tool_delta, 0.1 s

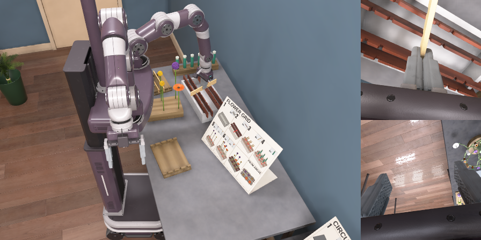R -174 867 642, 5 94 -35, 99 0 14, 94. L 139 1286 1506, -1 100 0, -62 -1 79, 5. Base. Camera 1442, 0 72 69, 100 0 0

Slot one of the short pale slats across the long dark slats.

R500500500500500500500 L505452506500499518496 B500500500
